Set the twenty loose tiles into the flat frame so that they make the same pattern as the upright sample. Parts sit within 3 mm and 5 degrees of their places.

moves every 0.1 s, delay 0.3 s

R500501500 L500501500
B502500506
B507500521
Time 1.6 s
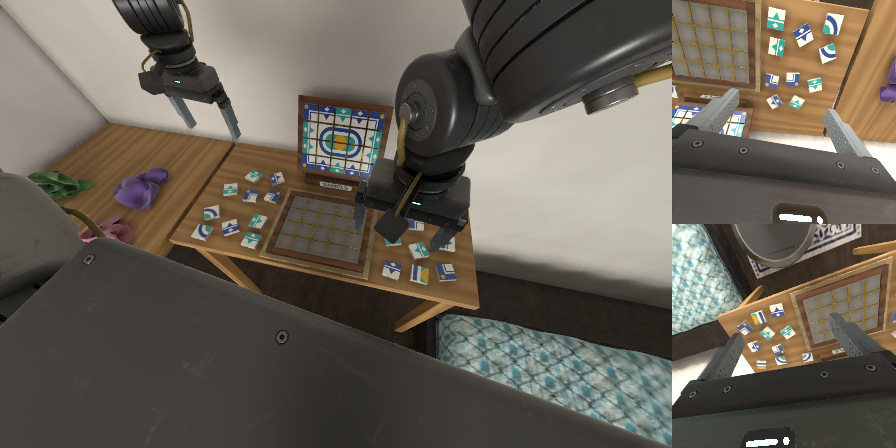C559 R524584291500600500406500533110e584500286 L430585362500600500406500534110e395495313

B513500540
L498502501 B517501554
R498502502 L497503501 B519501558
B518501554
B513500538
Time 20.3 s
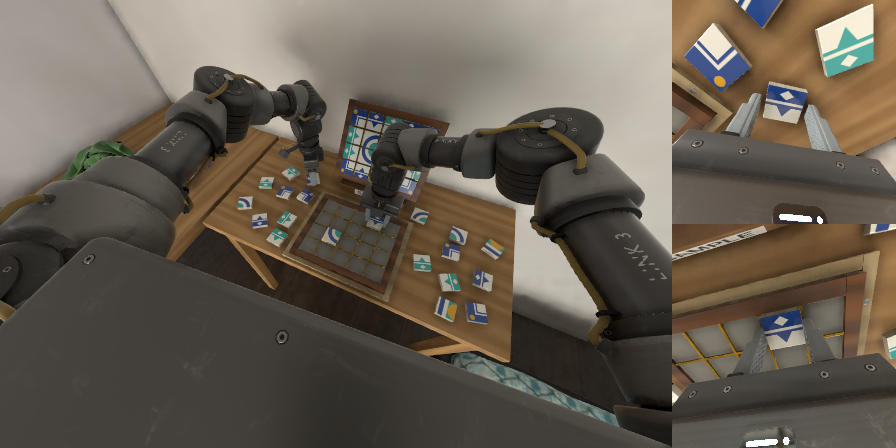C559 R533657344500600500591500458047e571560306 L479661396500600500483500599058e448566349

hold
R500500500 L500500500
R501494499 L501494499500501500500
R503487497500499500500 L502487497500504500500
R510481491500497500500 L505481490500512500500
R518481482500496500500e529474496 L509479481500522500500e486469503
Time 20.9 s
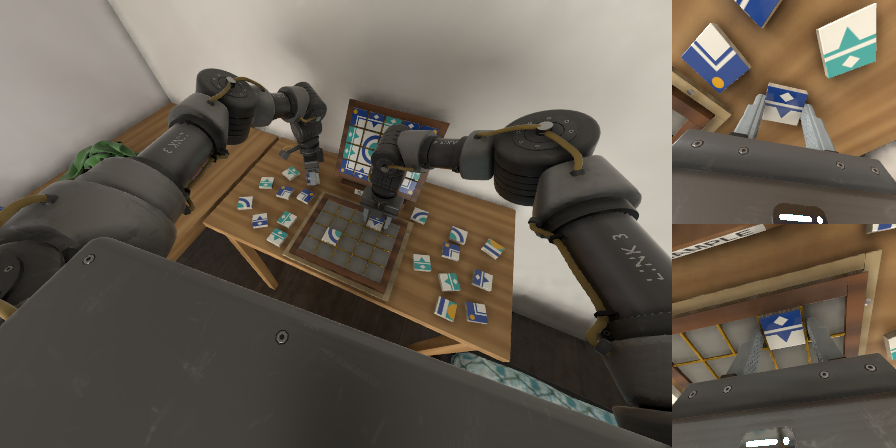C559 R533657344500600500591500458058e571560306 L479661396500600500484500599047e448566349

R528487473500493500500 L514481472500535500500
R535495465500491500500 L518484465500544500500
R539500462500490500500 L521490462500549501500
R538501462499490500500 L523495464500549501500
R538501462499490500500 L523498466499550500500
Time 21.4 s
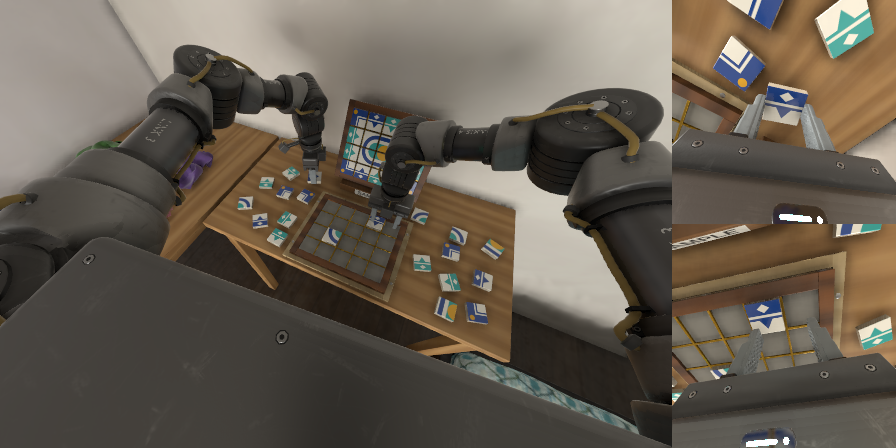C559 R541650336500600500594500465058e587552304 L483652388500600500520500598047e442555350

R538501462499490500500e542487480 L523500468499549500500e512482499
R538501462499490500500 L523501470500549500500e516483498
R538502462499490500500 L525501471500549500500e520483497
R538506461500490500500 L526500472500550500500e523484496
R538510462500490500500 L526502474499548500500e522489496
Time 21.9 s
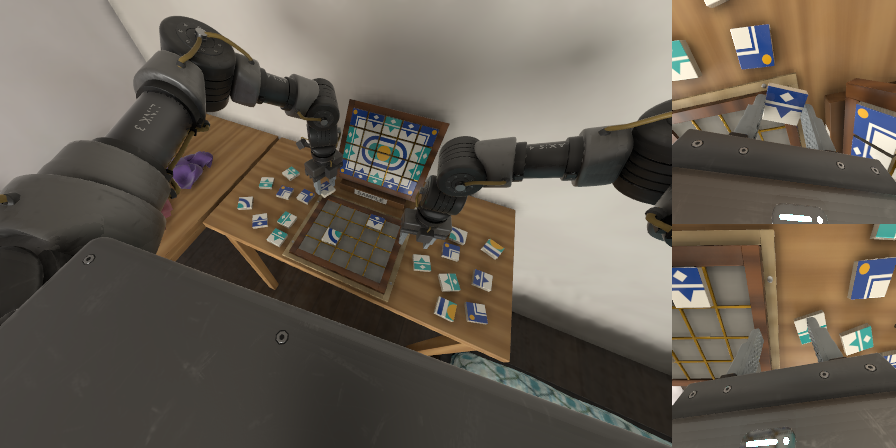C559 R560649317500600500598500481058e608548295 L494649370500600500587500549047e447548350

R533512467499491500500 L524505479500541500500e518498497
R526512474499493500500 L519510484500534500500e515503498
R515511483 L512511491500522500500
R509509491500498500500 L506509496500513499500
L502506498
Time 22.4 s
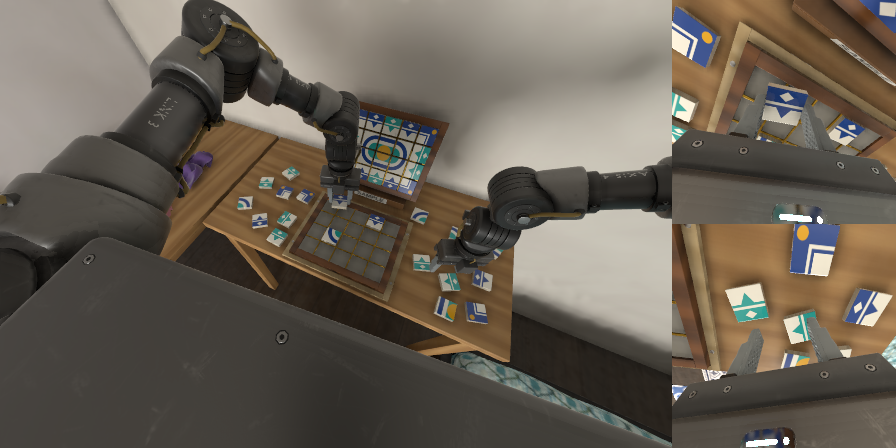C559 R577652300500600500600500498058e625550283 L506650358500600501596500473047e457547349

R501503499
L500501500500500500500
L500501500
hold
R500504500 L501503500
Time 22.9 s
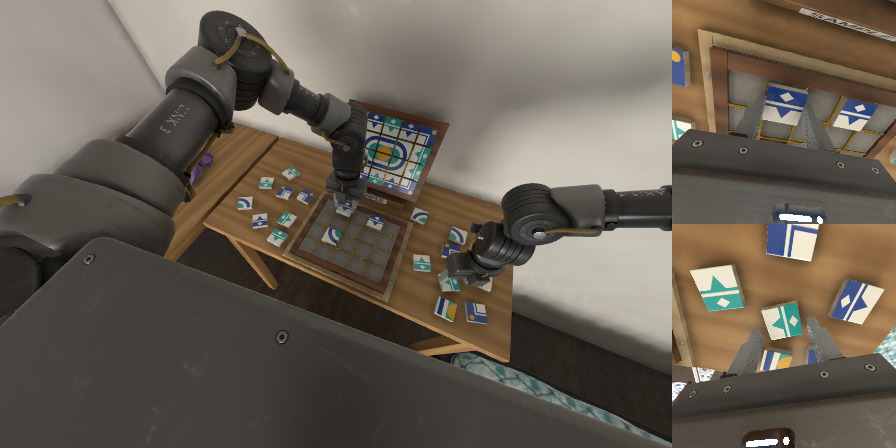C559 R581656296500600500600500501058e628552281 L509653356500600501590500457047e460548348

R500509501 L500507500
R500513501 L500510500499500501500
R500513501 L500510500
R499511500 L501508500
R499507500 L500506500
R500504500 L500504500
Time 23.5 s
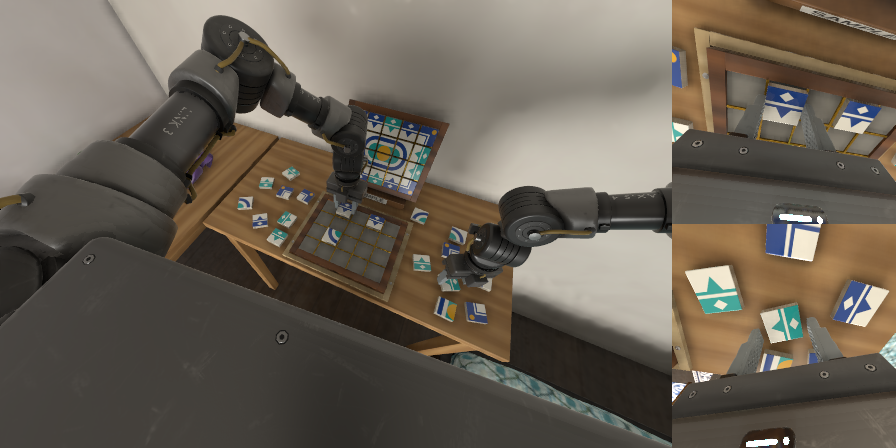C559 R581659296500600500600500501058e628555281 L509656356500600500590500457047e461551348

hold
R500502500
hold
R500501500500500500483 L500501500500500500511
R500501500
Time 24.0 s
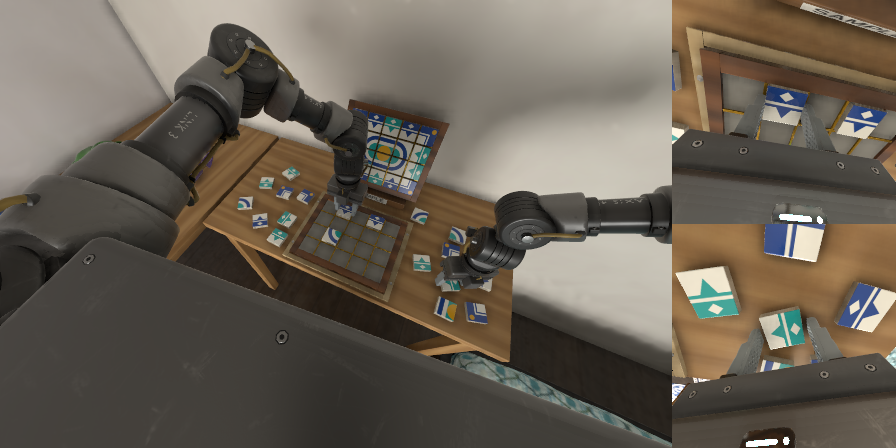C559 R581661296500600500600500501058e627557281 L509658356500600500590500457047e461552348

hold
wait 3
R499497500 L499497500
R498490501 L498491501
R491484504500502500500 L494484504500501500500
R481481507500505500500 L486481507500502500500
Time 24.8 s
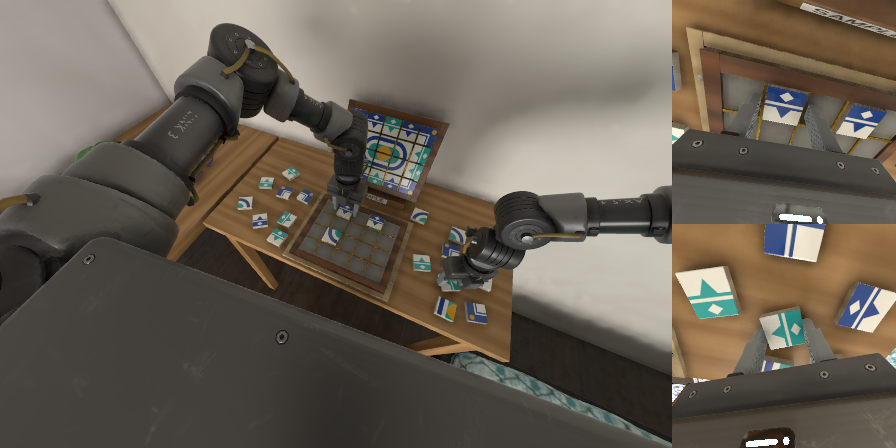C559 R581661296500600500600500501047e627557282 L509658356500600500590500457058e461551348

R467481512500509500500 L476483513500502500500
R456483518500512500500e462481528 L466492518500503500500e466489503
R447487521500514500500 L461498521500504500500e460498504
R445493522500515500500 L459502522500504500500e463498502
R445497521500515500500 L460504523500503500500e464500501
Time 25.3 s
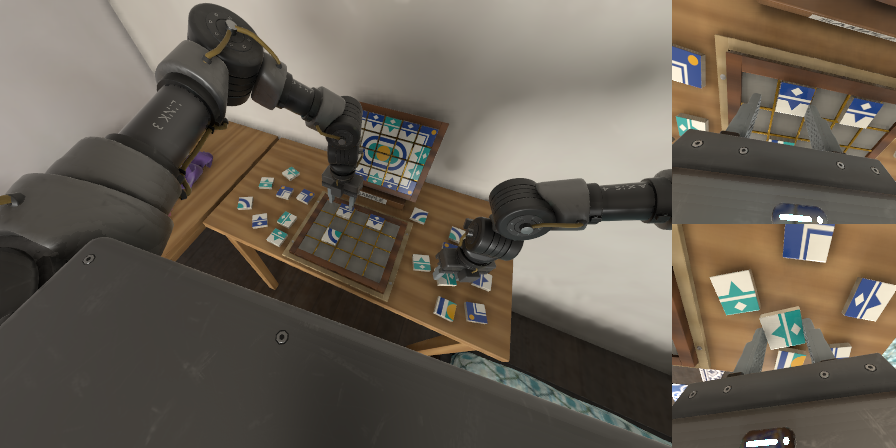C559 R571653300500600500600500492047e618550289 L502650360499600500589500455058e451545349

R446500520500515500500 L460508522500503500500e466504500
R451502519500513500500 L464511519500503500500e468506500
R457507516500511500500 L468513517500503500500
R469510512501508500500 L477511512500503500500
R482511507501505501500 L487510507
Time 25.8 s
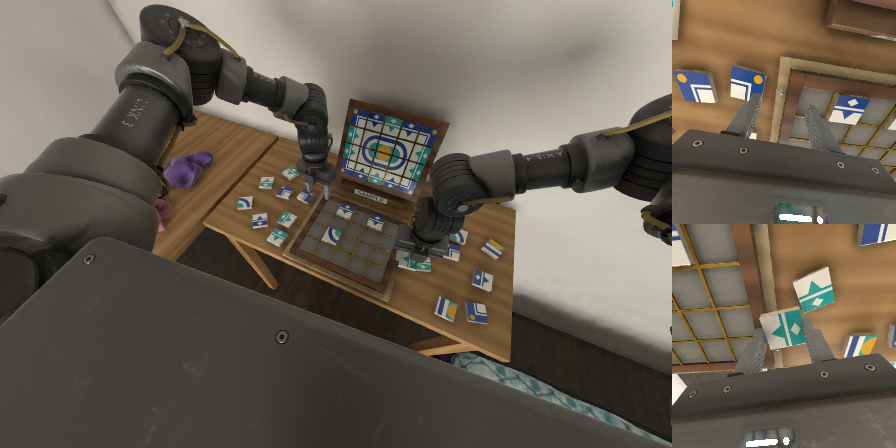C559 R545649310500600500594500467047e593550302 L482651371500600500586500450058e435549350

R492507504 L495507504e492503500
R498504501 L499504501
R499502500500500500500
hold
hold
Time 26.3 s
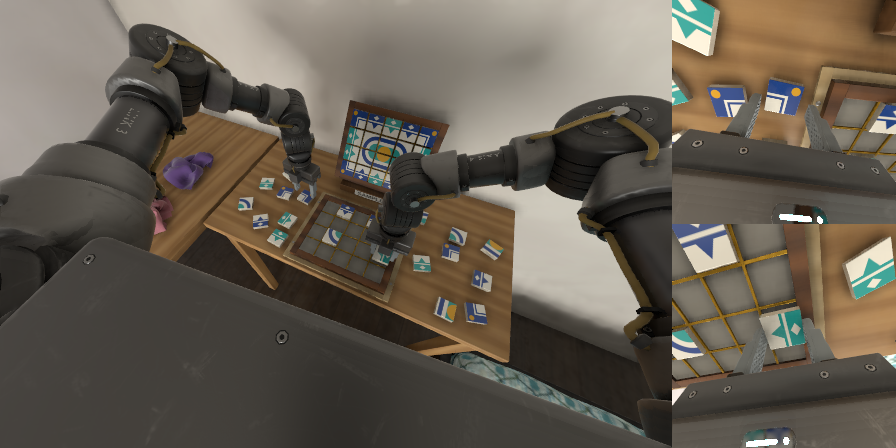C559 R533654315500600500591500458047e585555304 L474656375500600500585500447058e430553350

R500505500 L500507500
R500510500 L500512499
R500512500 L500515499
R500510500 L500512500
R500506500 L500509500
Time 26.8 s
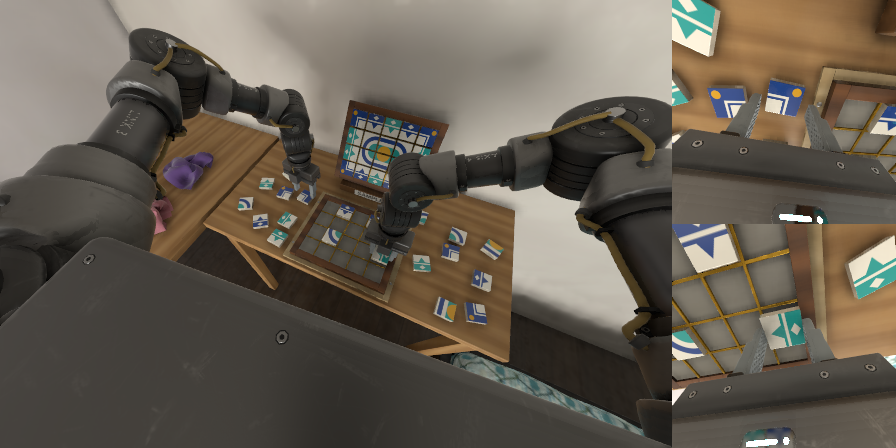C559 R533655315500600500591500458047e584557305 L474658375500600500585500447058e431555350

R500504500500500500511 L500505500501500500483
R500503500 L500503500
hold
hold
R500500500 L500500500
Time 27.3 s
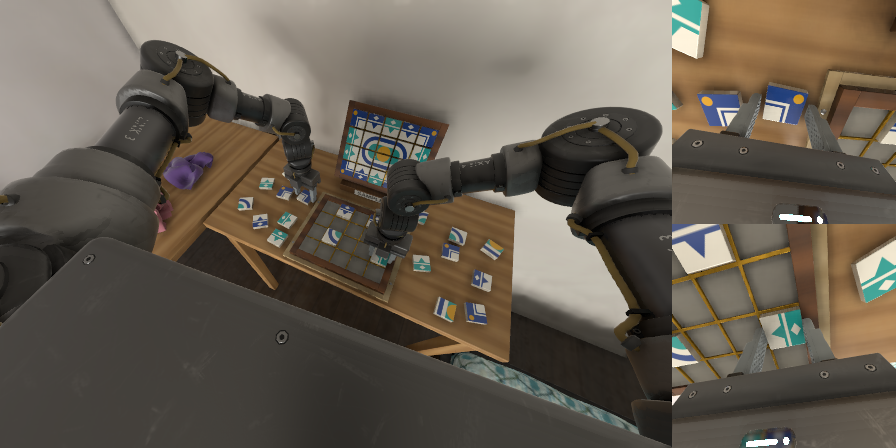C559 R533658315500600500591500458048e584559304 L474662375500600500585500447048e431557350

R501494500 L501494499500499500500
R504486500 L502487499500496500500
R513481501 L506481497500488500500
R524481502 L510480494500479500500
R538488504500499500500 L516481491500468500500
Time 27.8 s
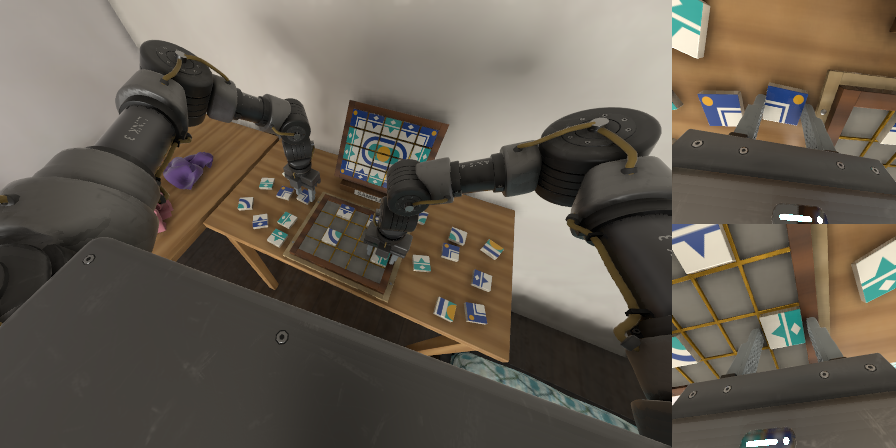C559 R534657315500600500591500458058e585557304 L474660375500600500585500448047e431556350

R547495505500498500500 L520485489499461500500
R552500505500498500500 L522490488499455500500e508496501
R553501505500498500500 L522495487500454500500e510499501
R552502504500498500500 L521498487500455500500e512502500
R551501505500498500500e533488480 L521500487500455500500
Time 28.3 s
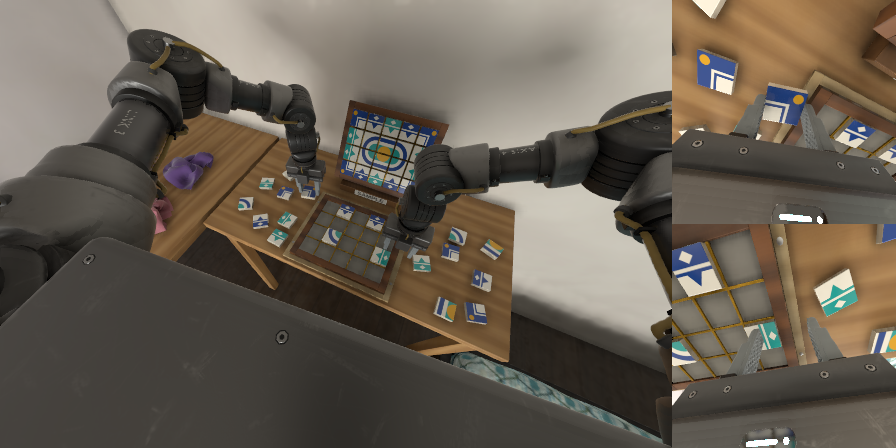C559 R550650316500600500591500459058e601551299 L481651371500600500600500493047e432554350

R551505505500498499500 L522501488500455500500
R551509506500498499500 L522502488500455500500
R544513503 L518506489499461500500e515500501
R535513503500499500500 L514509492500469500500e513498500
R523511502 L509510495500480500500e510499501
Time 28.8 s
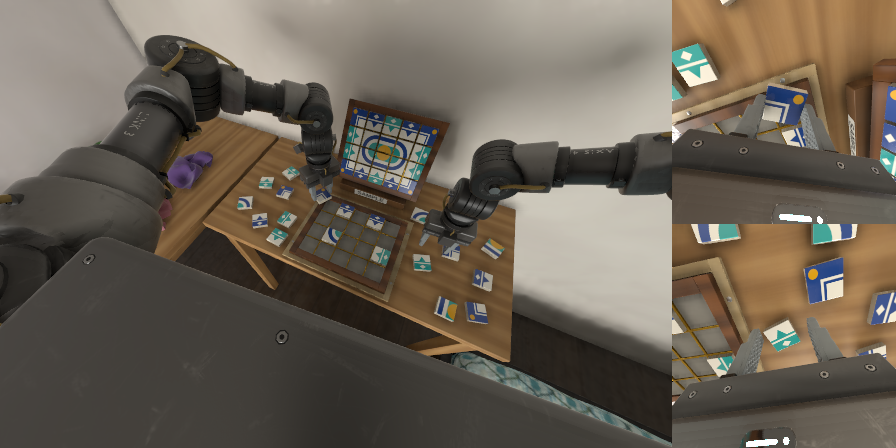C559 R575650319500600500593500462058e618549289 L491649365500600500575500566047e439557350

R513509501 L505510496500488500500e505503500
R505505501 Le502498500
hold
hold
hold
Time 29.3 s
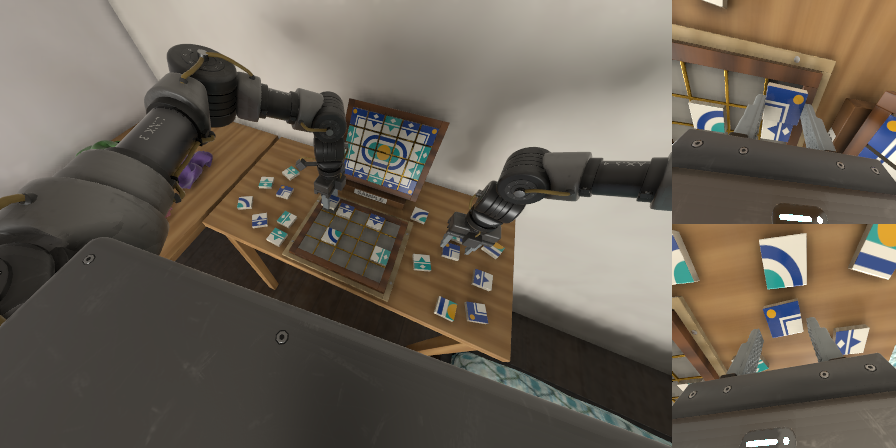C559 R588655320500600500593500464058e623551285 L496653362499600500543500590047e444559350

hold
R499507501 L500506500
R499512501500499501500 L500510500
R499514500 L500512499
R500511501 L501509500
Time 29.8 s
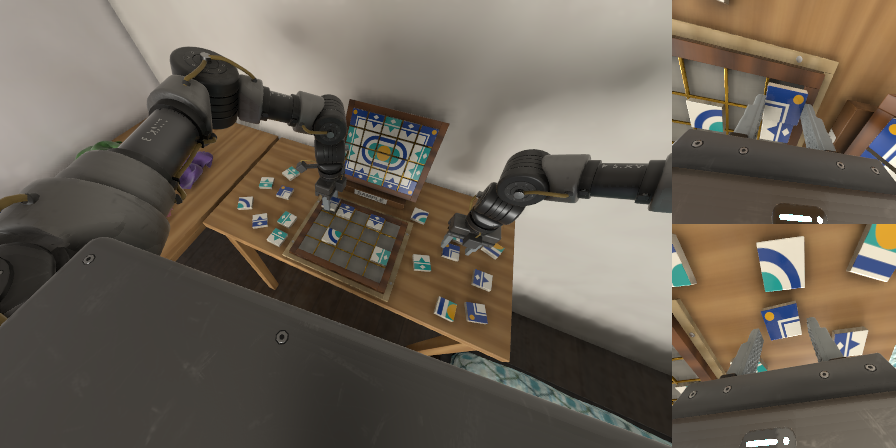C559 R589656320500600500593500464058e623552285 L497654362500600500543500590047e444559350

R499509500 L500507499
R499506500500500500483 L500505500500500499511
R500503500
hold
hold
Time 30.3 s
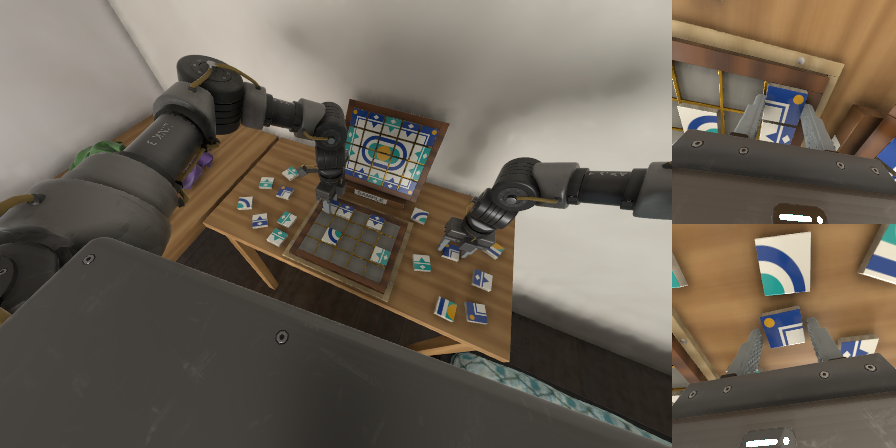C559 R588661320500600500593500464058e623556286 L497658361500600500543500590047e444562350

hold
L500501500
R500500500 L500500500
R499494501500501500500 L499494501
R497487502501504500500 L497486503
R490481505501511500500 L491481510500502500500
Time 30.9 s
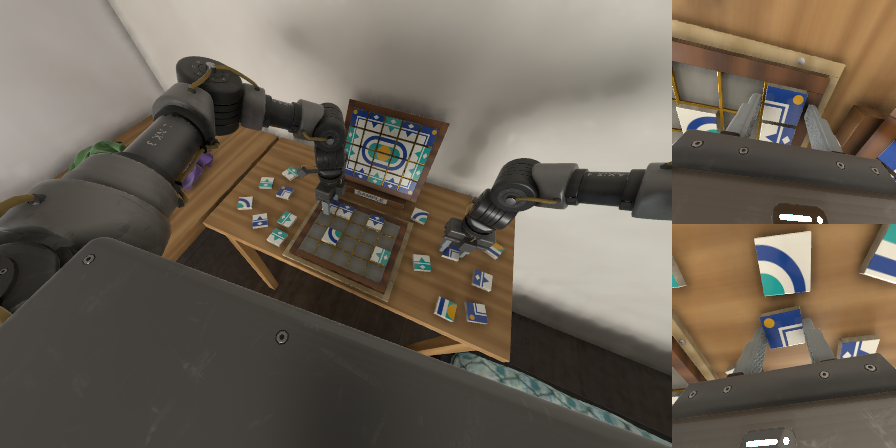C559 R588661320500600500593500464047e623556285 L497658361500600500543500590058e444562350

R481480507500520499500 L483482517500504500500
R470482512499531500500 L473488528500507500500
R462485516499539500500e474492518 L466495536500508500500
R459491517499543500500 L462500540500509500500
R459495517500544499500 L464501539500509500500
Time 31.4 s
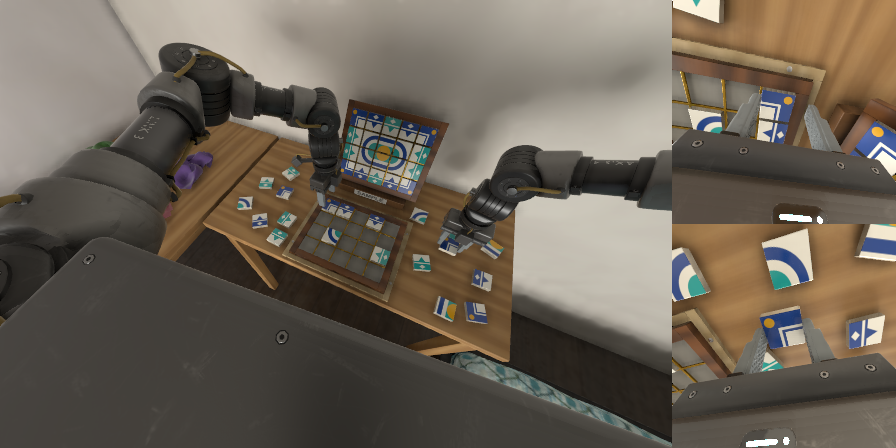C559 R581652323500600501581500442047e619552288 L491650368500600500548500588058e438556351

R459499517500544500500 L463501538500509500500
R459500517501544500500 L464501539501509500500
R459501517500544500500e466505516 L463505539501509500500e499495500
R459502517500544500500e461498516 L464510539501509501500
R464506515500538500500e464499514 L469512534500508501500
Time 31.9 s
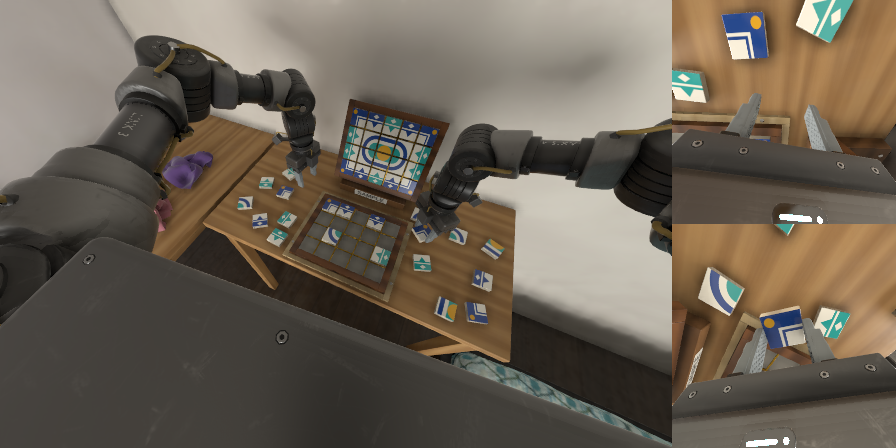C559 R561649332500600500519500402047e604555297 L472649388501600500561500579058e432555350

R472509512501530500500e473505509 L475513527500507500500
R483510507501520500500e483506506 L485511517501505500500
R491508504500512500500 L492508510
R497506501500505500500 L497505503
hold
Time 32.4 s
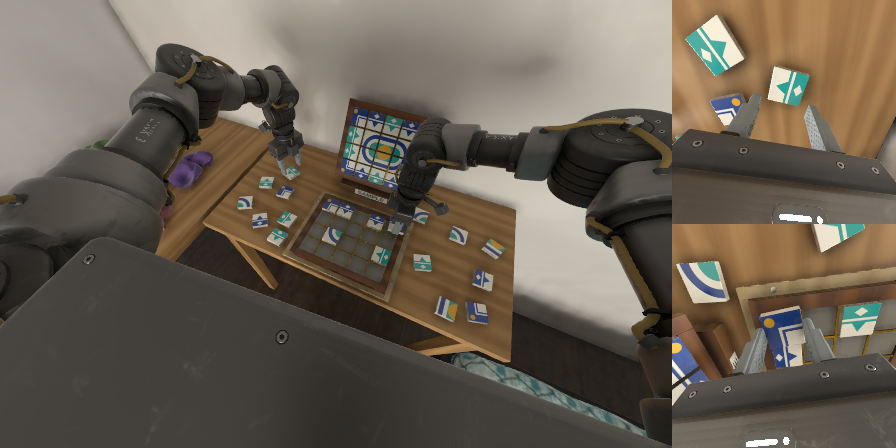C559 R546652338500600500462500408047e588559303 L459654402501600499571500571058e437559350

L500501501
R500501500
hold
R499503500 L500504500
R499508501 L500510500
R499511501 L500514500
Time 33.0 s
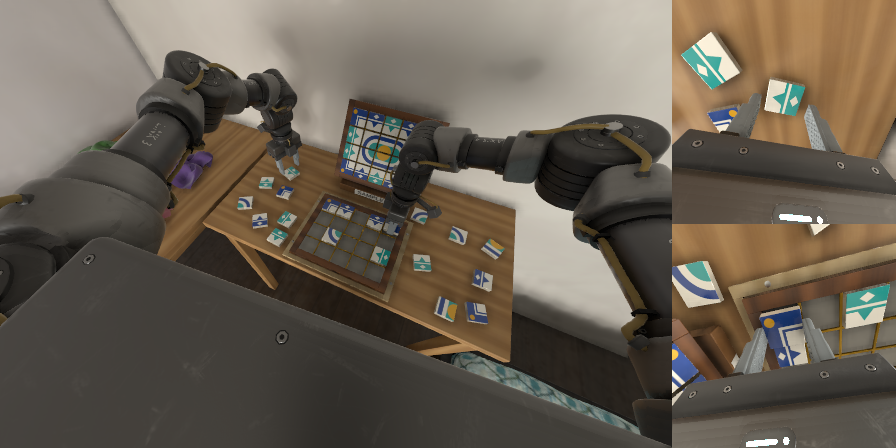C559 R545653339500600500457500410047e587560304 L458655404500600500571500570058e437561350

R500511501 L500514501
R500508501 L500511501
R501505500 L501507500
R500503500500500501511 L501504500500500500483
hold
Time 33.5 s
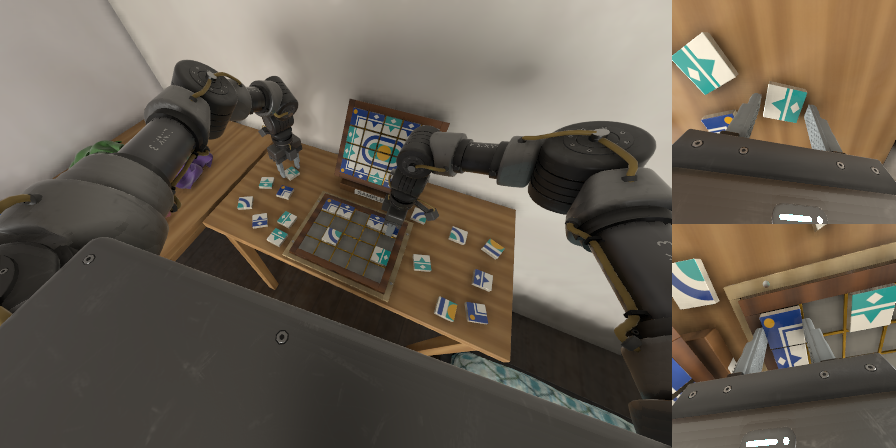C559 R544657339500600500458500409047e586563304 L458660404500600500571500570058e439565350

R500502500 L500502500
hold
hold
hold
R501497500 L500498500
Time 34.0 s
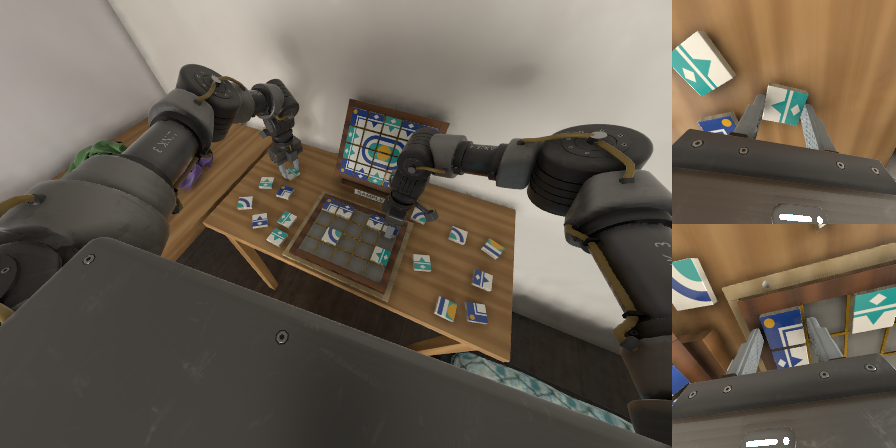C559 R544658339499600500458500409058e586564304 L458661404500600500571500570047e440565350

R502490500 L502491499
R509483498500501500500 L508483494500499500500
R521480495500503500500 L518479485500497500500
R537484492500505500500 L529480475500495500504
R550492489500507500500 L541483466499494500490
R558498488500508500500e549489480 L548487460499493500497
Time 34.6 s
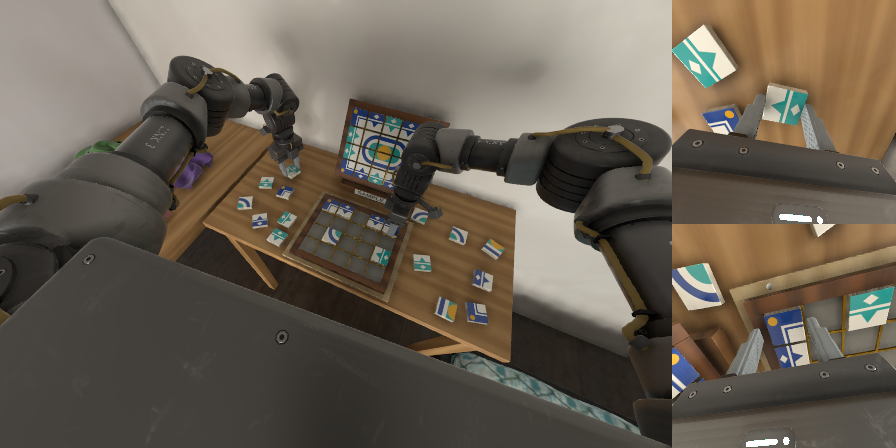C559 R548652338500600500456500410058e591560302 L461656401500600500570500572048e437560350

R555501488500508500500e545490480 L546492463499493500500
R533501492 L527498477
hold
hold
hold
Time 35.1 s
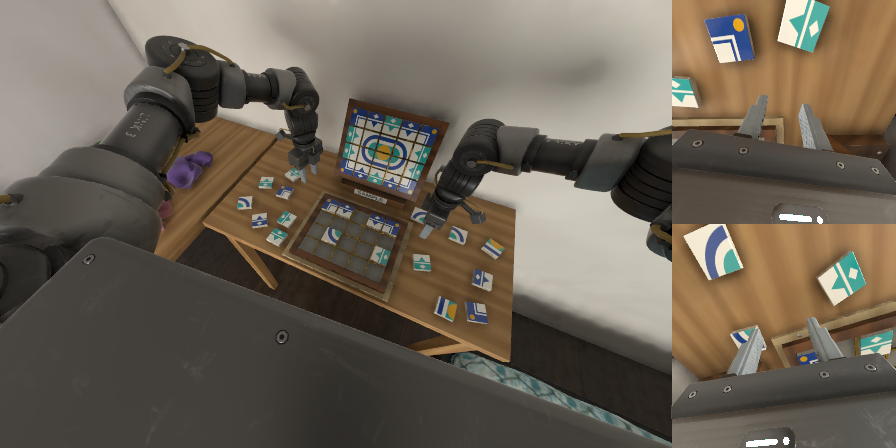C559 R571649333499600500446500416058e610557294 L480649385500600500562500578041e436556351

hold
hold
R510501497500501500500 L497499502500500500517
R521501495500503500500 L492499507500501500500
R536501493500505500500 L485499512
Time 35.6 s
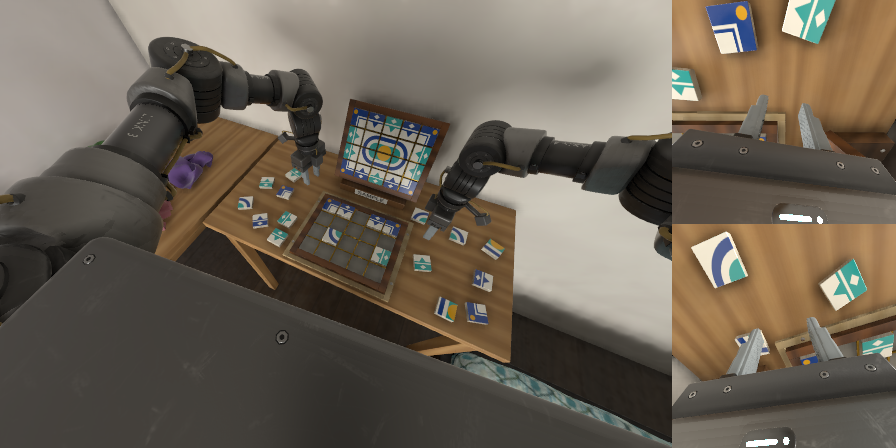C559 R572649333500600500446500416058e611557294 L480650385500600499562500578041e437556350

R548501490500507500500 L482500515500502500500
R558501487500508500500 L479500518500502500500
R561502486500509500500e537491470 L478501520501503500500
R564506486500509500500 L476505521
R562510487500509500500 L475510520500502500500
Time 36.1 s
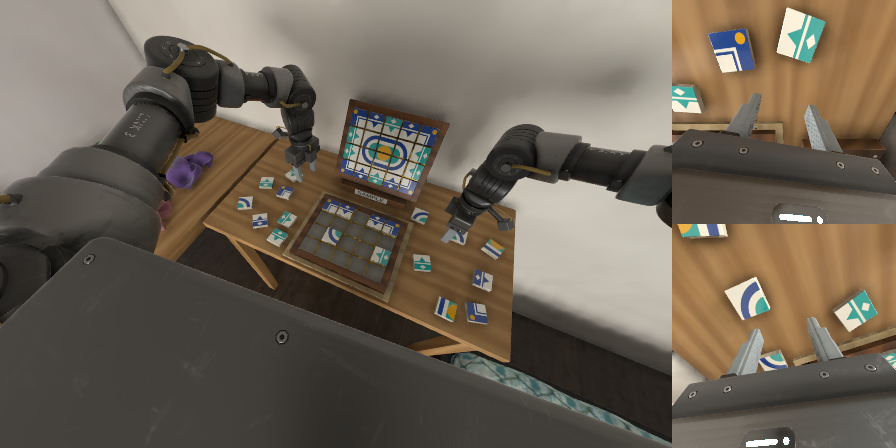C559 R590649329500600500439500421058e623557285 L473649391500600499564501577058e435556350

R553513488500508500500 L480513517500502500500
R542512491500506500500 L485512514
R528511494500504499500 L490511509501501500500
R516509497 L493509505
R506505499 L497505503500501500500
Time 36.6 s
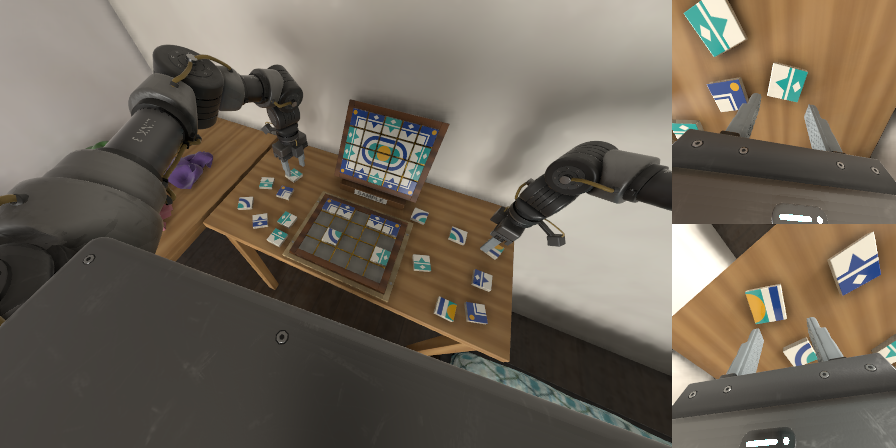C559 R618654322499600500428500430058e636558271 L463653400500600499567500575058e436559350

R502502500500501500500
hold
hold
hold
hold
